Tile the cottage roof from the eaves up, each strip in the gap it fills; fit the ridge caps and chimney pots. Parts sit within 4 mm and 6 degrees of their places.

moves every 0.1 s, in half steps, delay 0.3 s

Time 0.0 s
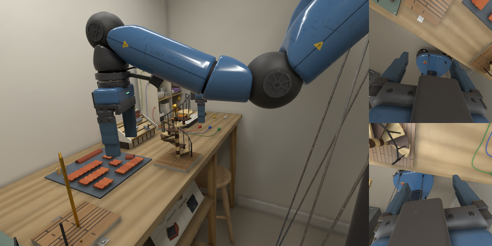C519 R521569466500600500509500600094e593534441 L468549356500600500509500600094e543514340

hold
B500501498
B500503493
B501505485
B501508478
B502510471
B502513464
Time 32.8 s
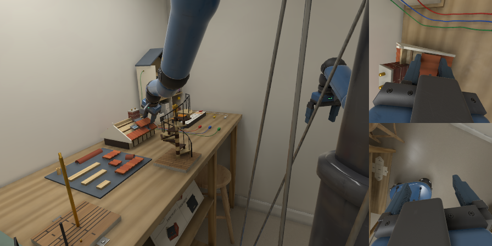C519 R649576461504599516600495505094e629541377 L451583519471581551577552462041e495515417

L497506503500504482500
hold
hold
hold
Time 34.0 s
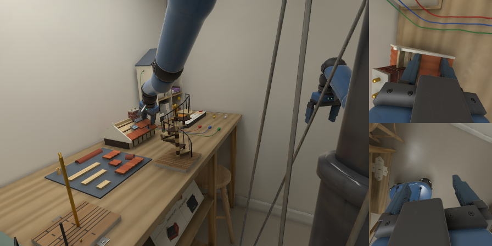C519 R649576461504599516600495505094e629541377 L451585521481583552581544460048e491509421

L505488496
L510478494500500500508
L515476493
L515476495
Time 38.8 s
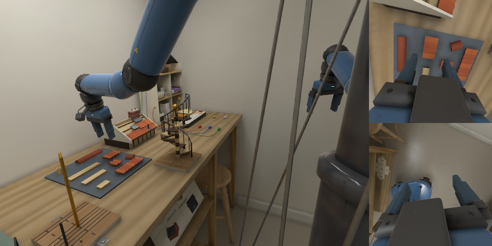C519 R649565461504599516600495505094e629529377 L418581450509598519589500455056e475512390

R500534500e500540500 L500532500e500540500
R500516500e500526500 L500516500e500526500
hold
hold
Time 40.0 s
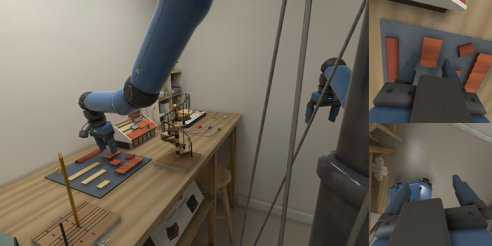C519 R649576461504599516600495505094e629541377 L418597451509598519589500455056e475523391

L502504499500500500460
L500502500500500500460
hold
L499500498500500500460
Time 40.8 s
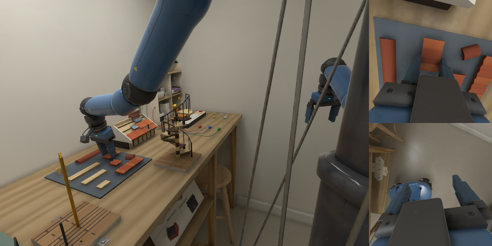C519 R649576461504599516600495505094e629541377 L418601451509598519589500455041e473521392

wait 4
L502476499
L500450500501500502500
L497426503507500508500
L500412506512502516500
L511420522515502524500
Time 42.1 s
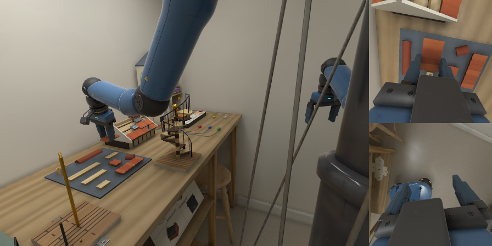C519 R649576461504599516600495505094e629541377 L419580454495596528588518455041e482529386

L547500581519500525500
L536508566516502518500
L524514546510502512500
L513510524
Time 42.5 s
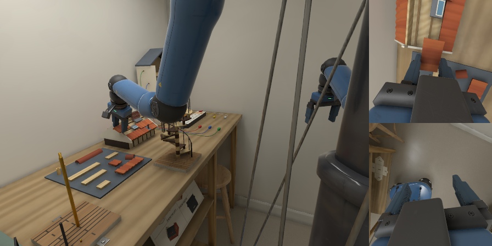C519 R649576461504599516600495505094e629541377 L429577471475587542581542459041e493533385

L502504506501500502500
L500500500
hold
L500502500
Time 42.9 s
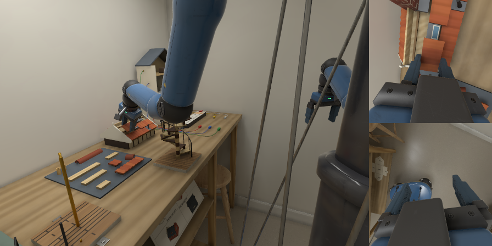C519 R649576461504599516600495505094e629541377 L434579480469582547577551462041e497534386

L494512500
L489522502
L490524504
L491516502
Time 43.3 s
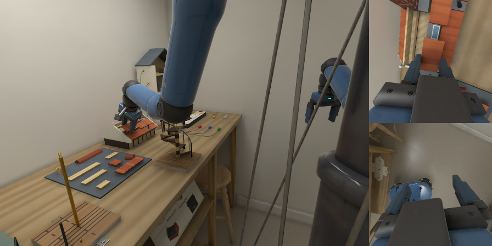C519 R649576461504599516600495505094e629541377 L433580480469582547577551462041e497534387

L495506497
L496502493497498500500
L496506495489496496500
L494510500479494491500
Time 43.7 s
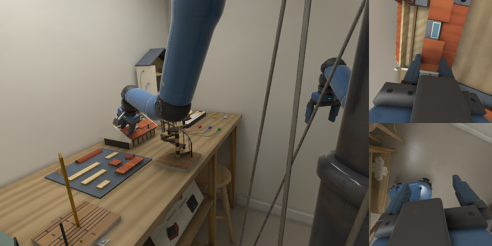C519 R649576461504599516600495505094e629541377 L431584481469582547577551461041e496533388

L496508498483494493500
L499504498495498497500
hold
L499500496
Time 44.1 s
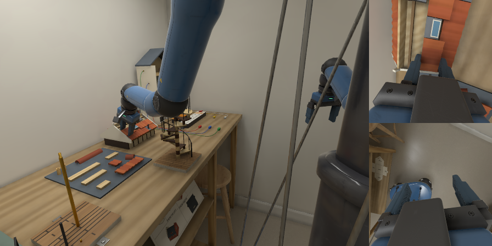C519 R649576461504599516600495505094e629541377 L431585481471588538580545459041e494531392

L499500496500500500510
L499500496498500501507
hold
hold
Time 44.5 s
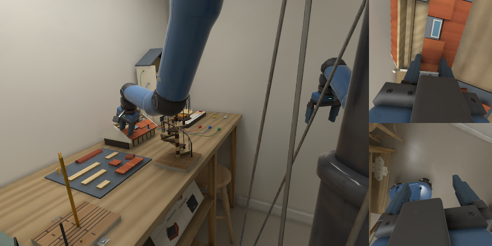C519 R649576461504599516600495505094e629541377 L431586481471588538580544460041e493530393

hold
L500500500
L501500502
hold
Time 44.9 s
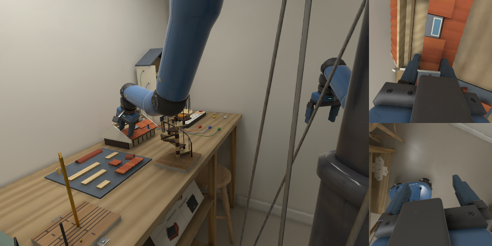C519 R649576461504599516600495505094e629541377 L430586480471588538580544459048e493531392

hold
hold
hold
L509480492
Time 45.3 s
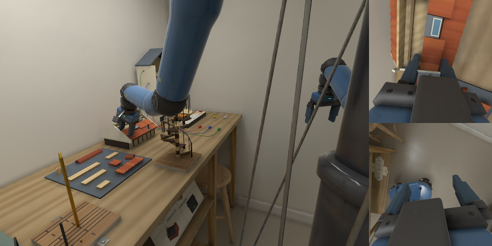C519 R649576461504599516600495505094e629541377 L430586480471588537580544459048e493531392

L517464483500500497508
L514468458499500490500
L508482432498502483500
L499500416497502476500
L492516409497502469500
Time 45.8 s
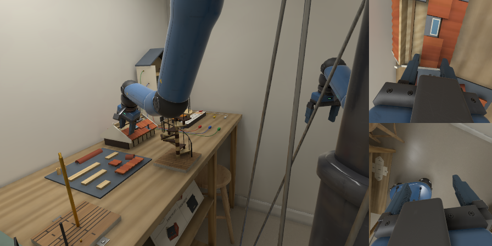C519 R649576461504599516600495505094e629541377 L432582479472588538580543459048e495532391

L491524407497502466500
L492524412495502467500
L493526413495502470500
L493528419496502474500
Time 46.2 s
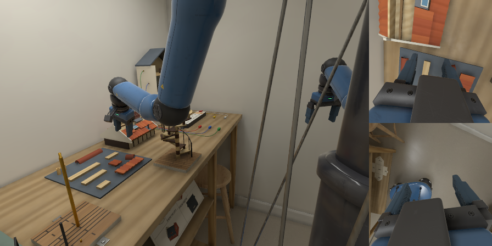C519 R649576461504599516600495505094e629541377 L433581461488592536586528458056e494535382

L495530436497502479500
L495528457498502486500
L497516479
hold
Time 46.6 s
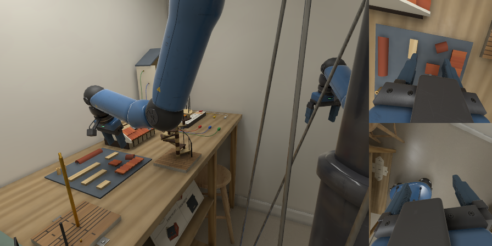C519 R649576461504599516600495505094e629541377 L431587442510593534589506456056e491535376

L500500500
hold
L500502500
L498520501
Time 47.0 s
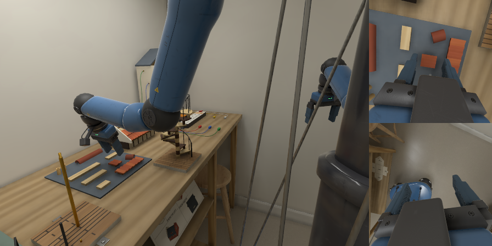C519 R649576461504599516600495505094e629541377 L431591436517593534589500455056e489535374

L498538501
L500538500499498498500
L500530500
L500518500
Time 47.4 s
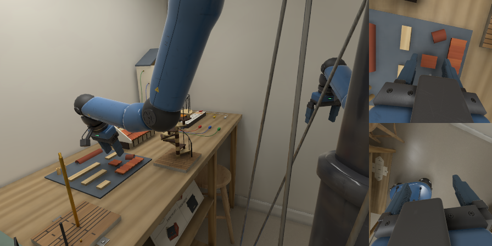C519 R649576461504599516600495505094e629541377 L431593436517593533589500455056e489535374

L500510500501500502460
L500504500501500502460
L502502499500500500460
L500500500500500500460
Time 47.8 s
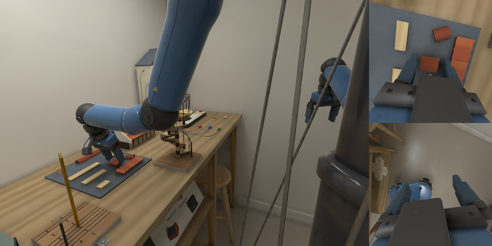C519 R649576461504599516600495505094e629541377 L431600436517593533590499456056e488535375

L500500500500500500460
L500500500500500500490
L500500500500500500490
L500500500500500500490
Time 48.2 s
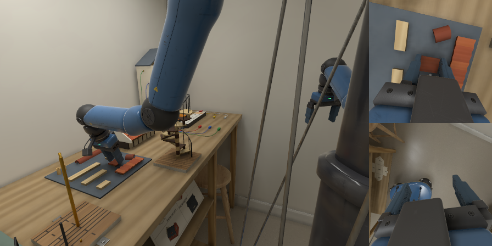C519 R649576461504599516600495505094e629541377 L431600436517593533590500456041e488535375

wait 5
L500476500
L502452506
L509444535501500504500
L520448565504500510500
L524456585505500515500
L526466594506500516500
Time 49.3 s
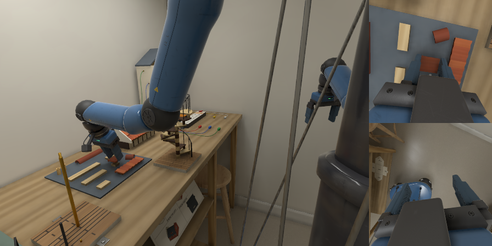C519 R649576461504599516600495505094e629541377 L431595437516593534590500456041e489535375

L527470598507500518500
L527470598507500518500
L527472598509500519500
L527472598509500519500
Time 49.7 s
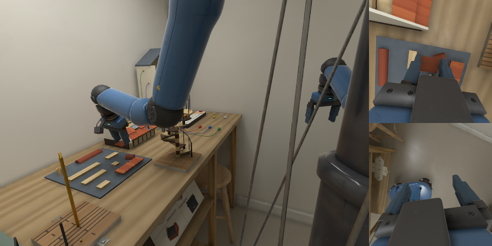C519 R649576461504599516600495505094e629541377 L435586454507593536589510456041e491535380

L526472597509500519500
L524472598507500520500
L527472598507500520500
L527472598509500519500
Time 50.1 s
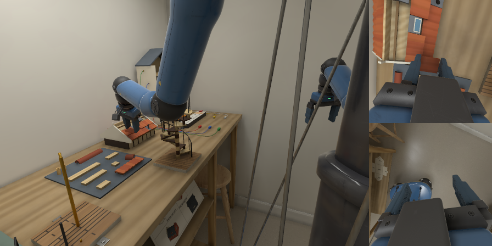C519 R649576461504599516600495505094e629541377 L441579476494591541587525457041e493532389

L526472597509500519500
L526474597507500518500
L523480597506500516500
L514490589505500515500
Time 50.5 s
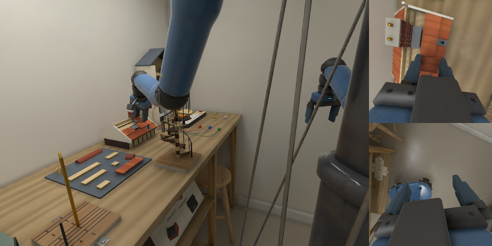C519 R649576461504599516600495505094e629541377 L447573499480587546582541459041e495527401

L496512556505500512500
L480532526504500507500
L480526504
hold
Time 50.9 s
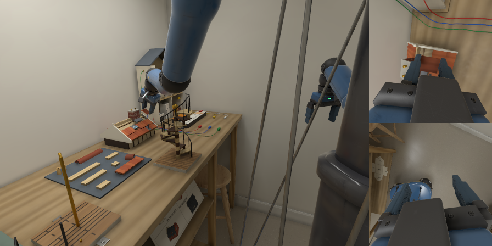C519 R649576461504599516600495505094e629541377 L451569520469581550576552461041e497516416

L499500496
hold
hold
L500500500
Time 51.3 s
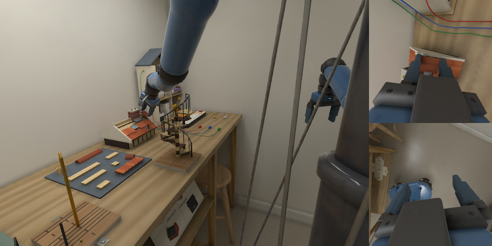C519 R649576461504599516600495505094e629541377 L448574524467579551574556462041e495512420

L496504501
L491512502
L490514501503500500500
L490512498
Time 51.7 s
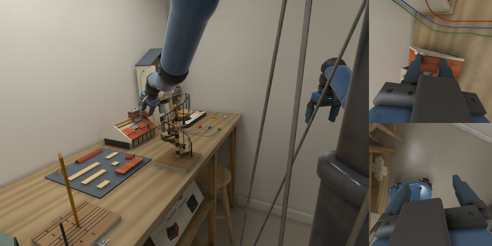C519 R649576461504599516600495505094e629541377 L449574523467579551574556462041e495512420

L493512498
L493512501
L495512504
L500506506
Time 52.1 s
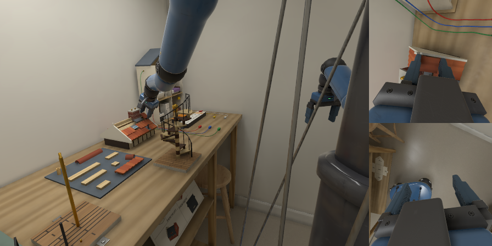C519 R649576461504599516600495505094e629541377 L447577524467579552574556462041e494510421

L501500504502502499500
L500500503509506495500
L498500501512506495500
hold
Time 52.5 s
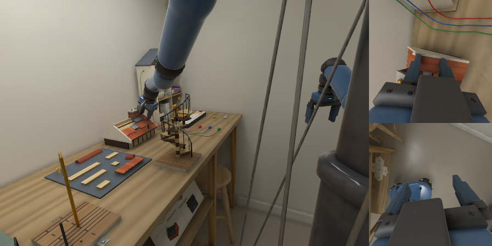C519 R649576461504599516600495505094e629541377 L446579524467579552574556462041e492506424

L498502501506500498500
hold
hold
L498502501507500502500
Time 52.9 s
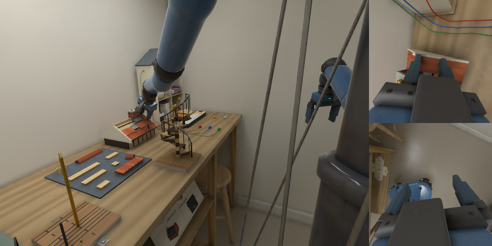C519 R649576461504599516600495505094e629541377 L446579525470577556574556462041e492509421

L498504501511502504500
hold
hold
L500504500504498499510
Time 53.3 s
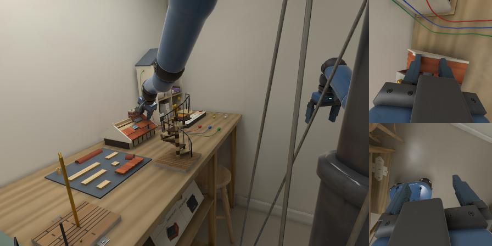C519 R649576461504599516600495505094e629541377 L446579525470576557573557462041e492510420

L500504500504498499506
hold
hold
hold
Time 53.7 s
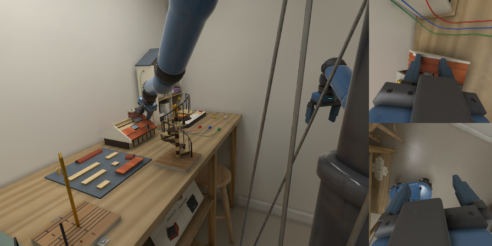C519 R649576461504599516600495505094e629541377 L446579525469574559572559463041e492511419

hold
hold
hold
L510480494
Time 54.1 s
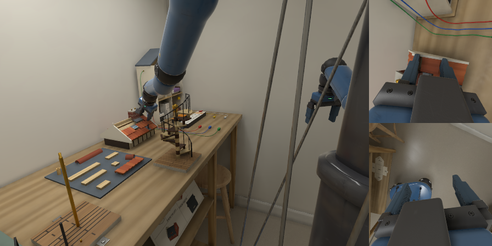C519 R649576461504599516600495505094e629541377 L446579525469574560572559464047e493512419

L525454489502500499509
L535430485497498497500
L534414478490498495500
L523418453486498493500
L510436426483496493500
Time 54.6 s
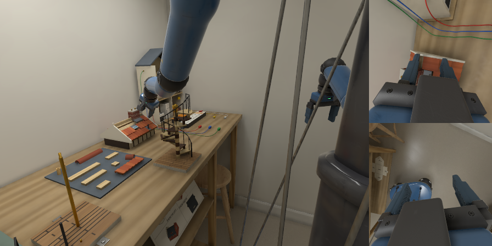C519 R649576461504599516600495505094e629541377 L449573523470574560572559464047e495517415

L495466403481496490500
L488494391480496489500
L485512386480496489500
L487522387480496489500
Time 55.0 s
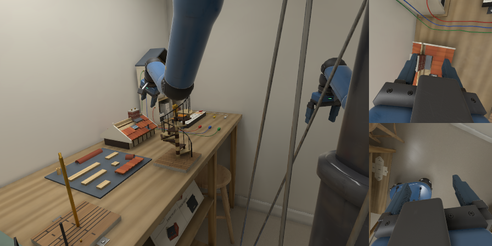C519 R649576461504599516600495505094e629541377 L454556511472581551576551460056e498523409

L488530389477496488500
L488536389477496488500
L486542393478494487500
L486548393478494487500
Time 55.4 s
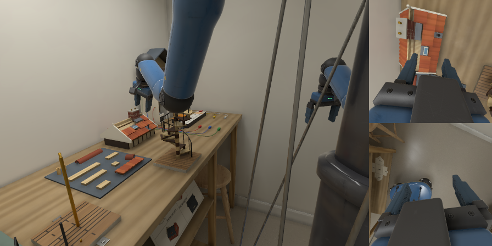C519 R649576461504599516600495505094e629541377 L451559486479590538581538455056e498530397

L486550393477496488500
L489552396478496487500
L490554400481496487500
L489556401481496490500
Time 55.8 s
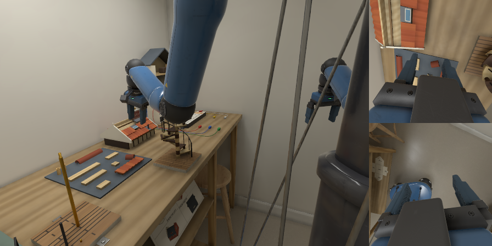C519 R649576461504599516600495505094e629541377 L449569462487597522586522454056e499535387

L488558404482496492500
L491558413485496492500
L493554431489498494500
L495544454493498495500
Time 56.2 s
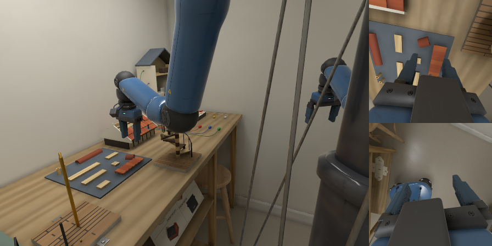C519 R649576461504599516600495505094e629541377 L447581440495600507588508454056e501538377

L497524476
L499506493
L500500500
hold
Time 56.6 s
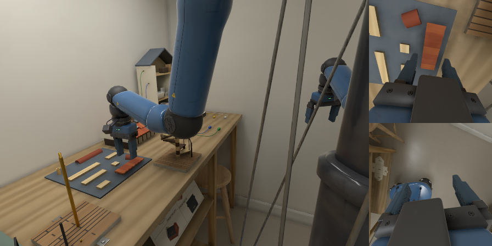C519 R649576461504599516600495505094e629541377 L445592426500600500589500455056e503539371

L500502500
L498520501499502498500
L498536501
L500536500
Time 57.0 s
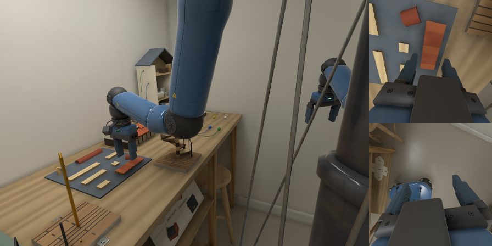C519 R649576461504599516600495505094e629541377 L445592426500600500589500455056e503540371

L500530500
L500520500
L500510500500500500460
L500504500500500500460
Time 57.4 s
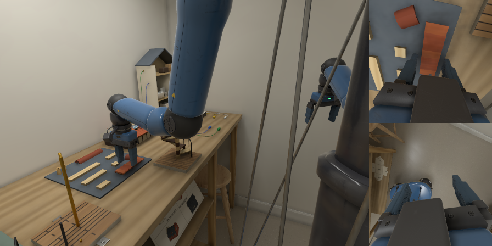C519 R649576461504599516600495505094e629541377 L445599426501600500589499455056e503539371

L500502500500500500460
hold
L500500500500500500460
L500500500500500500490
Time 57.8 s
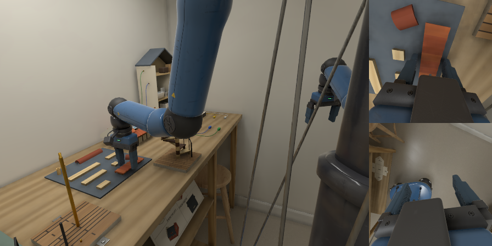C519 R649576461504599516600495505094e629541377 L445602426501600500589499455055e502539371

L500500500500500500490
L500500500500500500490
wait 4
R500494500 L500494500
R500482500e499482498 L500482500e502482499
R500466500e500464497 L500466500e500464500
R502456499e499458498 L500456500e500456500
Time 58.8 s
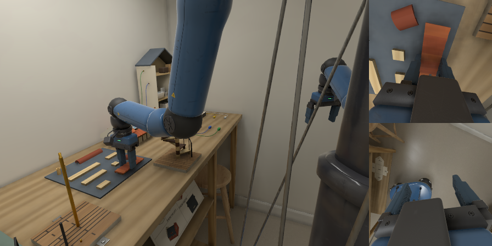C519 R649576461504599516600495505094e629541377 L445602426501600499589499455041e502539371

R500456497e500460500 L500454497e502460499
R500462500e499462498 L502460499e502462499
R500474500e500468497 L500474500e500468500
hold
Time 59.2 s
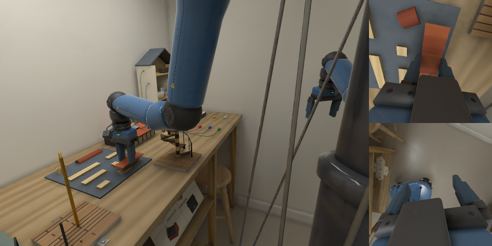C519 R649569461504599516600495505094e629535377 L445595426501600500589499455041e502533371

R500500500
hold
hold
hold
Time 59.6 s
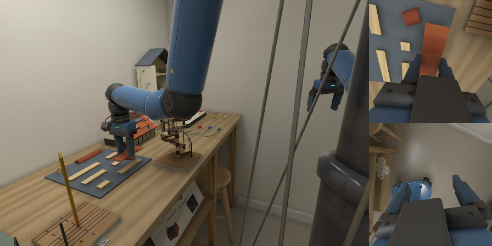C519 R649563461504599516600495505094e629528377 L445589426501600500589499455041e502527371

L496492520501500504500
L491486545505500509500
L487482567509500513500
L482478580510500518500
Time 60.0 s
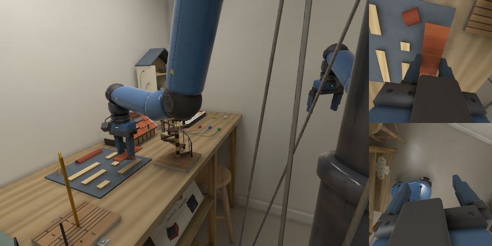C519 R649563461504599516600495505094e629529377 L445589427500600500589500455041e502527371

L480474589513500521500
L479474592515500524500
L479472595518502527500
L478472593518502527500
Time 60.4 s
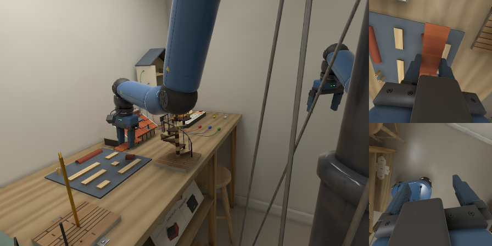C519 R649563461504599516600495505094e629529377 L441585442489599506588513455041e500525377

L478472593517500525500
L478474593517500525500
L478476593515500524500
L480480586513500521500
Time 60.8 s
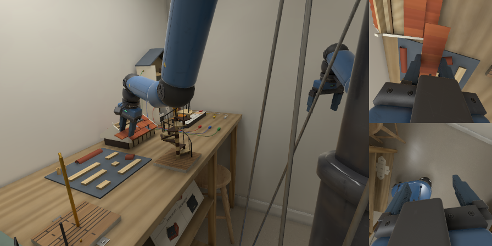C519 R649563461504599516600495505094e629529377 L436579463470594518583535457041e499523385

L484488570509502513500
L487498549505502509500
L491500523504500505500
hold
